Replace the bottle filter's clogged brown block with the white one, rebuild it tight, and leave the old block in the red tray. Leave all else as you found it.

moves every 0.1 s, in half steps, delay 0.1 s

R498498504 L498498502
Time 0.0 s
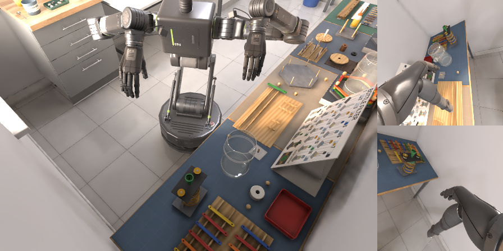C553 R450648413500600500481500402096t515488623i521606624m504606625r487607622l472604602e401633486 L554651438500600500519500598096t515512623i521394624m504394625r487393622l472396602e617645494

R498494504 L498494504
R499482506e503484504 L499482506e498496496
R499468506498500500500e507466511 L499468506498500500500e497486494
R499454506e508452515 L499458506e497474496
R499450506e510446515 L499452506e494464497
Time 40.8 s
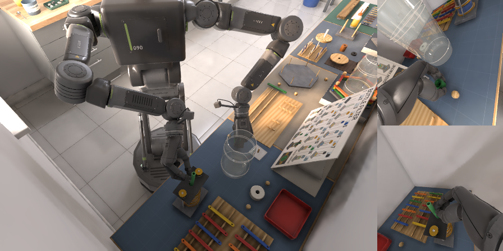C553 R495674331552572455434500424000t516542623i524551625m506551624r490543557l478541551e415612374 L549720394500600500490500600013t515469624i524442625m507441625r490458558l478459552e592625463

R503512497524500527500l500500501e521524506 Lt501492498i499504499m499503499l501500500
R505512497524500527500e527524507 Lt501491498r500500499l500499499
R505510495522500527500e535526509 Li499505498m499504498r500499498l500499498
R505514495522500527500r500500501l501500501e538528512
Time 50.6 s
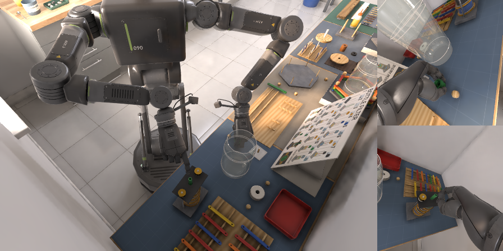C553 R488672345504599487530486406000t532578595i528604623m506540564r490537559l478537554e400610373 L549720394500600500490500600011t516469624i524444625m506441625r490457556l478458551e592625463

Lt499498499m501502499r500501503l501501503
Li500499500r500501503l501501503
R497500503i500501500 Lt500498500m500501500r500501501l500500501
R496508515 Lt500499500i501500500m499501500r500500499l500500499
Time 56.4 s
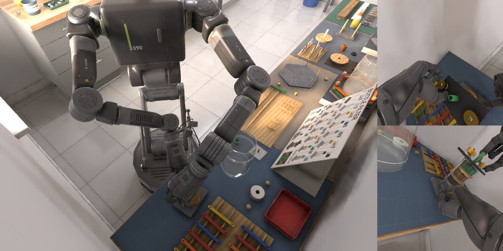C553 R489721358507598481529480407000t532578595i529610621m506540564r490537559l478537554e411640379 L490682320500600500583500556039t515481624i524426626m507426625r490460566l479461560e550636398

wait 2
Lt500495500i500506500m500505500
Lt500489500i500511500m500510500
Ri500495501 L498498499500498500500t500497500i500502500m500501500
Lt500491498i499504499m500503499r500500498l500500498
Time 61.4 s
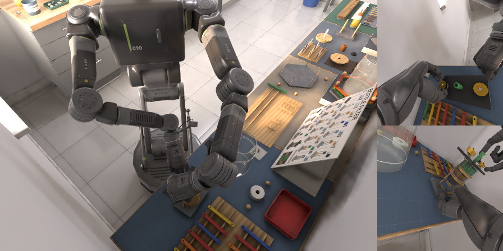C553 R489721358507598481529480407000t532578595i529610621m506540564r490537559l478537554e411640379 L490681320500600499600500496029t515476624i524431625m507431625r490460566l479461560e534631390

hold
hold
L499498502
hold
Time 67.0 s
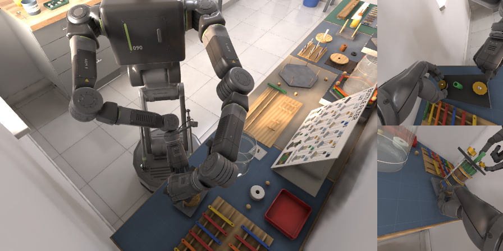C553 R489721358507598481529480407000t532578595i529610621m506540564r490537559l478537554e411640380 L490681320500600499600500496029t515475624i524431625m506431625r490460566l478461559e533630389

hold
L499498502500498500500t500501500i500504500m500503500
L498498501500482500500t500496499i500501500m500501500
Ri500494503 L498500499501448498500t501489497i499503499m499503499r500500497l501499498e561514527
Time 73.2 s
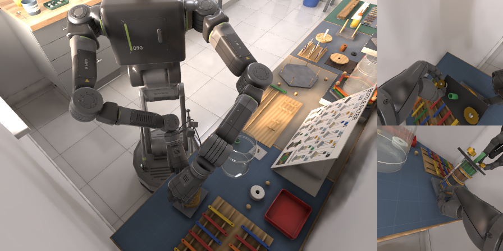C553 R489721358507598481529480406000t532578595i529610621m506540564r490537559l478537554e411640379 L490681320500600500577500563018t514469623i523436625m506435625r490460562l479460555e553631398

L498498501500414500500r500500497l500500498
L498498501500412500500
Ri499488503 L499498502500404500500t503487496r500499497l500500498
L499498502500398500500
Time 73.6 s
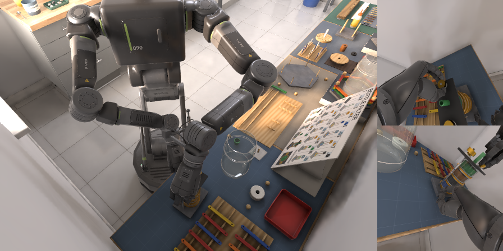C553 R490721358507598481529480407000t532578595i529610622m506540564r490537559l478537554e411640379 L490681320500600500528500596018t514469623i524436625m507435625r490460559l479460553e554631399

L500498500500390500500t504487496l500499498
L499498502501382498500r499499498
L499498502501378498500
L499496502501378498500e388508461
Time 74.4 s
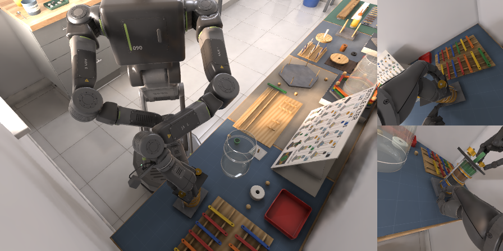C553 R489721358507598481529480407000t532578595i529609621m506540564r490537559l478537554e411640379 L490681320499600499406500533018t515469624i524437625m507436625r490457556l478458551e519635388

hold
hold
Ri500489503
Lt501491498i499504499m499504499
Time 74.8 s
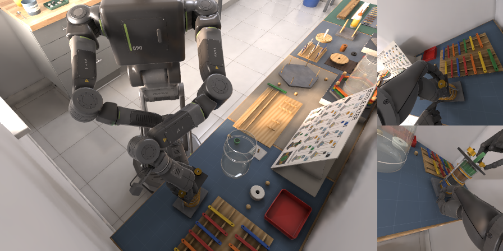C553 R489721358507598481529480407000t532578595i529609621m506540564r490537559l478537554e411640379 L490681320500600500404500528018t515469624i524436625m507436625r490457556l478458551e517634388

L499498502t500499500i500501500m500501500
Ri500490503 L499498502500518500500t500501500i500499500m500499500e519496499
L501498502500558500500t500502500i500499500m501498500
L501498502500594500500t500502500i500498500m500498500
Ri499490504 L501500502500610500500t500502500i500498500m500498500e611498526
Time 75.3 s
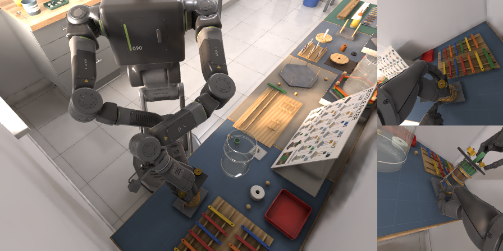C553 R489721358507598481529480406000t532578595i529610621m506540564r490537559l478537554e411640379 L490681320500600500419500559023t515472624i524434625m507434625r490457556l478458551e528635389

L501500502500612500500
L501498502500614500500t500502500r500502504l500501503
L499498502500612500500t500502500i500499500m500499500
L499498502500612500500t500502500i500499500m500499500r500502507l501502506e572484532
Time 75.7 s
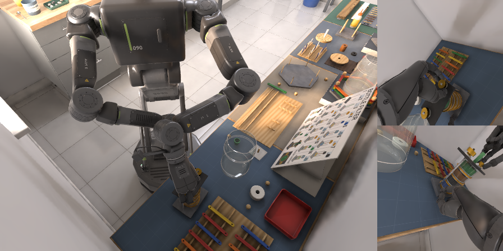C553 R489721358507598481529480406000t532578595i529610622m506540564r490537559l478537554e411640379 L490681320501600500475500597026t515473624i524433625m506432625r490458557l478459552e547633396

L498498499499606502500i500499500m500499500l501501503
Ri500490503 L500496500499596502500e536474514
L500498500501588502500i500499500r500500502l500500502
Ri500490502 L501496498499584502500r500500502
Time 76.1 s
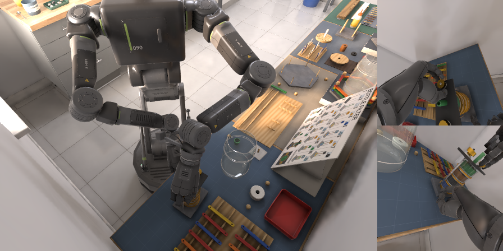C553 R489721358507598481529480407000t532578595i529610622m506540564r490537559l478537554e411640380 L490681321501600500550500586028t515475624i524432625m506431625r490459563l479460556e555629399

Ri500491502 L499498498499584502500r500500502
L498496499500584500500r500500502l500500502
L498496501500590500500
L498498501500594500500
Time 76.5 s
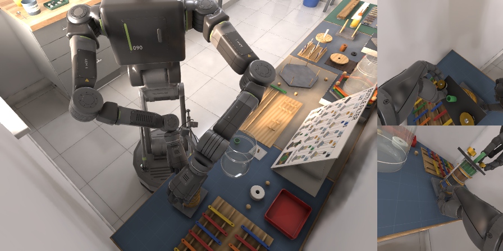C553 R489721358507598481529480406000t532578595i529610621m506540564r490537559l478537554e411640380 L490681320500600500586500551029t515475624i524431625m506431625r490459565l478461558e549631396

L498498501500580500500l501500501
L498496501500544500500
hold
hold
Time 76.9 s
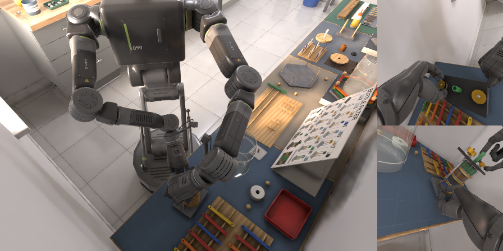C553 R489721358507598481529480406000t532578595i529610621m506540564r490537559l478537554e411640380 L490681320500600500600500510029t515475624i524431625m506431625r490459566l479461560e539630391

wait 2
Ri500490504
hold
L498498499
hold
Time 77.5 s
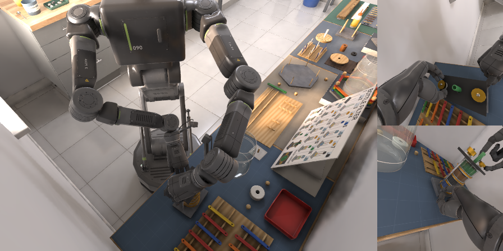C553 R489721358507598481529480406000t532578595i529610622m506540564r490537559l478537554e411640380 L490681320500600500600500510029t515475624i524431625m506431625r490459566l479461560e539630391

Ri500491503
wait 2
Lt500496500i500504500m500505500
L498500501498498499500
Li500504500m500505500
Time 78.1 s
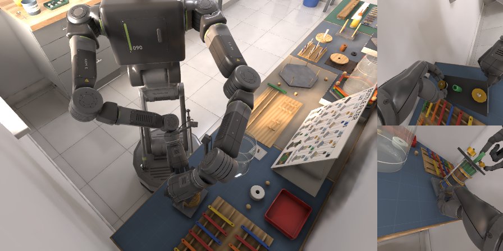C553 R489721358507598481529480407000t532578595i529610622m506540564r490537559l478537554e411640380 L490681320500600500599500510024t515473624i524434625m506435625r490459566l479461560e539630391

Ri500492502 L499498502500492500500t500501500i500499500m499500500
L499498502500462500500t500494499i499501500m500502499r500500499l500500499
Ri500491502 L499500502500428500500t501488497i499504499m500505498r500500497l500500497e568502531
L501498504499410502500t501483495i499507498m500507497
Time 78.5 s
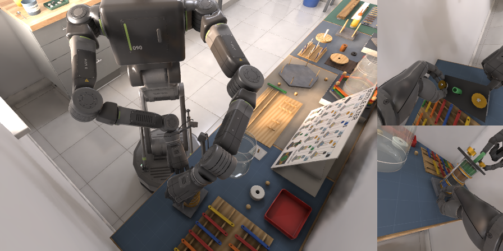C553 R489721358507598481529480407000t532578595i529610621m506540564r490537559l478537554e411640379 L490681320501600500594499534020t514471624i523435625m506436625r490459565l479461559e547631395

L499496504499412502500r500500497
Ri500490503 L497498503499416502500t503486496i499507498m499508497r500500497l501499498
L496496501500416500500m500509497l501499498e516494509
L496496501500416500500r500500497l501499498
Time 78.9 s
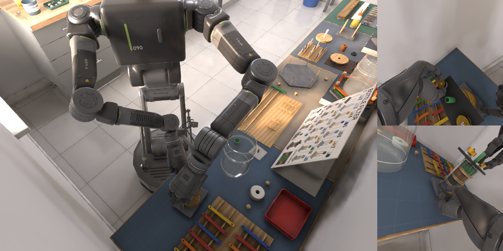C553 R489721358507598481529480406000t532578595i529610621m506540564r490537559l478537554e411640379 L490681320500600500559500581018t514469623i524436625m506436625r490459561l479460556e555629399

Ri500489504 L498498501500412500500r500500497l500500498
L498498501500406500500
L498496501500398500500i499507498r500499497l500500498
Ri500490503 L496496499498394499500
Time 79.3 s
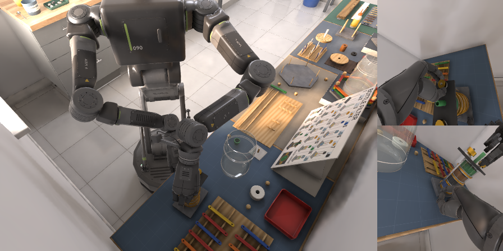C553 R489721358507598481529480406000t532578595i529610621m506540564r490537559l478537554e411640379 L490681320499600500491500600018t515469623i524436625m507437625r490459558l479460553e550630397

L498496499499392498500e421508464
L498496499501390498500m499508497r499499499l500499499
L498496499501388498500
L498496499501390498500
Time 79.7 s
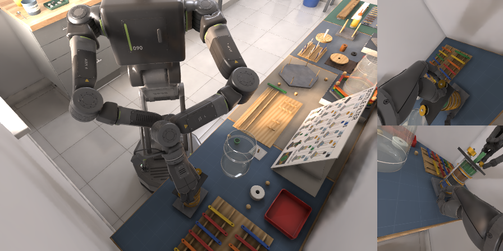C553 R489721358507598481529480406000t532578595i529610621m506540564r490537559l478537554e411640379 L490681320499600499432500574018t515470624i524436625m506437625r490458557l478459552e534633390

L499496502501414498500t503485496r500499499l500499499e408498479
L499496502501452498500
hold
hold
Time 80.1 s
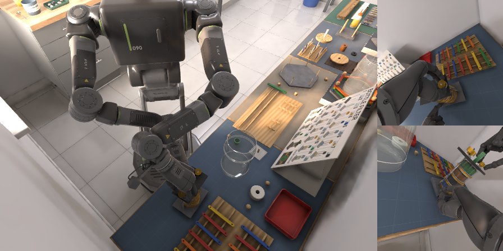C553 R489721358507598481529480406000t532578595i529610621m506540564r490537559l478537554e411640379 L490681320500600499409501542018t515470624i523436625m506437625r490457556l478458551e522633388

Ri500490504
hold
hold
Ri500490503 L499496502
Ri500489503 L499494502
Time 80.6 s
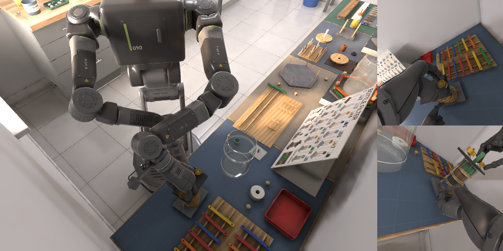C553 R489721358507598481529480406000t532578595i529610622m506540564r490537559l478537554e411640379 L490681320500600499409501542018t515470624i524436625m506437625r490457556l478458551e522633388

hold
Ri500490503
Ri500490503
hold
Lt501489497i499505499m500506498
Lt500496499i500502499m500502499
L501496502500508500500t500501500i500499500m500499500
L502496501500542500500t500501500i500499500m500499500
L501498502500580500500t500502500i500498500m500498500
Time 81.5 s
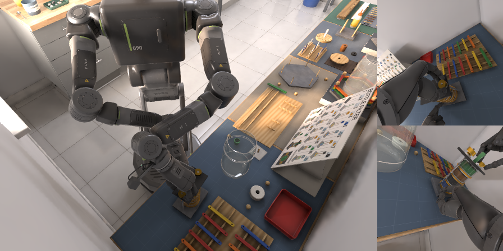C553 R489721358507598481529480406000t532578595i529610621m506540564r490537559l478537554e411640379 L490681320500600499411501547021t515471624i524435625m506436625r490457556l478458551e525633388

L501498502502600501500t500502500i500497500m500498500e599492525
L501500504502606501500t500502500i500498500m500498500
L499500502500608500500t500502500m500497500r500501501l500501501
L499502504500608500500t500502500r500503503l500500503e580490534
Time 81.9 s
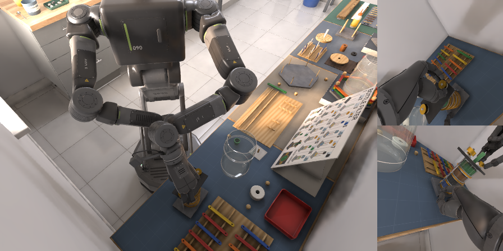C553 R489721358507598481529480406000t532578595i529610621m506540564r490537559l478537554e411640379 L490681320500600500460500592025t515473624i524432625m506433625r490457556l478458551e544631394

Ri499489503 L499500502502606501500i500499500r500502506l500501504
L499498502501604502500r500501504l501502506
L500498500499596502500t500501500r500500503l501502503e535480516
L500498500499588502500r500500502l500501502
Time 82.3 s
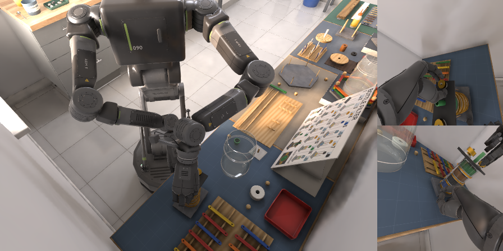C553 R489721358507598481529480406000t532578595i529610621m506540564r490537559l478537554e411640379 L490681320501600500531500595028t515475624i524432625m506431625r490460561l478460556e554628398

L500496500499584502500r500500502l500500502
Ri500490503 L498498501501582502500r500500502
L498498501500584500500r500500502
L498498501500588500500r500500502
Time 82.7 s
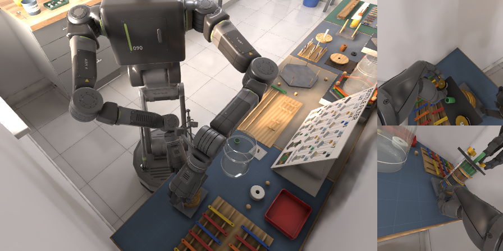C553 R489721358507598481529480406000t532578595i528610621m506540564r490537559l478537554e411640379 L490681320500600500578500563029t515475624i524431625m506431625r490460564l478460558e552629397

L498498499500594500500r500500502l501501501
L496498501499578502500
L495498503498542501500
hold
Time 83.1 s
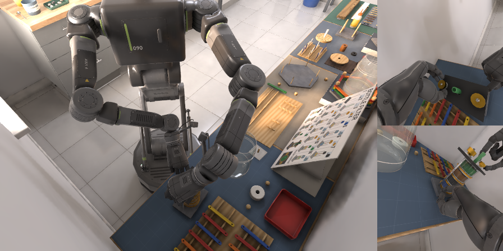C553 R489721358507598481529480406000t532578595i529610621m506540564r490537559l478537554e411640379 L490681320499600500599501513029t515475624i524431625m506431625r490460566l479461560e540630392

hold
hold
hold
hold
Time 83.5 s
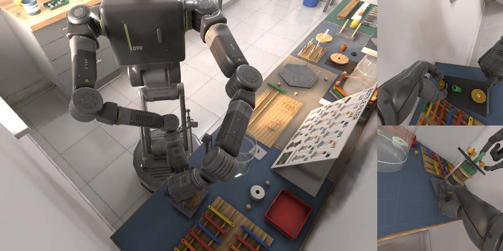C553 R489721358507598481529480406000t532578595i529610621m506540564r490537559l478537554e411640379 L490681320500600499599500511029t515475624i524431625m506431625r490460566l479461560e541630392

hold
L498500499
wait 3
Ri500489504 Lt500496500i500504500m500505500
L499498502501498498500
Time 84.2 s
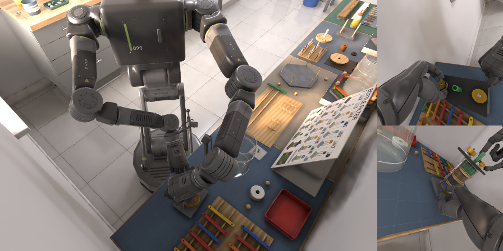C553 R489721358507598481529480406000t532578595i529610621m506540564r490537559l478537554e411640379 L490681320500600499599500511028t515475624i524432625m506432625r490460566l479461560e540630391

Lm500505500
L499496502500492500500t500499500i500503500
L499498502500462500500t500496499i500501500m500502499l500500499
L499498502500428500500t501493498i500501499m500503498r500500497l500500497e566498531
